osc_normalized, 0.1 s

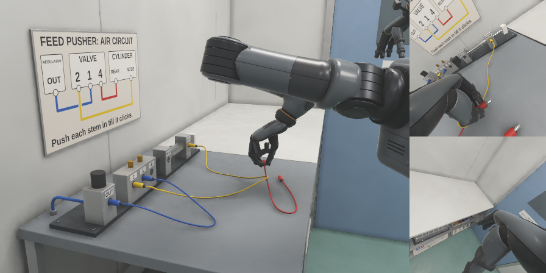R 535 -152 379, 0 0 -100, 100 0 0, 96, tips 17 -13 122, 29 106 124, 6 107 125, -18 107 121. L 382 324 72, -1 -5 -100, -20 -98 5, 6, tips 16 -34 123, 24 -58 124, 6 -57 124, -13 -42 57. Base. Camera -625 645 430, 96 -13 -26, -14 -99 0

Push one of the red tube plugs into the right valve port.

[0.000, 0.000, 0.000, 0.000, 0.000, 0.000, -1.00, 0.000, 0.000, 0.000, 0.000, 0.000, 0.000, 0.000, 0.000, 0.000, 0.000, 0.000, 0.000, -0.042, 0.106, 0.012, -0.019, 0.007, 0.176, 1.00, 0.000, 0.000, 0.000, 0.000, 0.000, 0.000, 0.000, 0.000, 0.000, 0.000, 0.000, 0.000, 0.000, 0.000, 0.000]
